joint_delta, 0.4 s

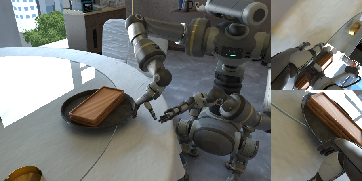R joints -33 135 45 112 -102 80 -29, 639 -268 25, 3 18 -98, 10 -98 -18, 81, tips 13 -11 103, 17 88 104, 3 87 106, -10 90 102, -24 88 86. L joints 60 9 -48 113 34 -45 165, 627 -178 126, 32 -87 39, -32 29 90, 41, tips 57 -74 73, 29 -123 78, 5 -132 81, -19 -125 78, -41 -104 69. Torso joints 119. Camera 1337 65 553, -78 -42 -46, -48 88 1

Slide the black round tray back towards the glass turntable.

R529432460474475477416500t500501500i500500500m500505499r500500500 L500500500500500499500501t500500500m500500500r500500500l500499499
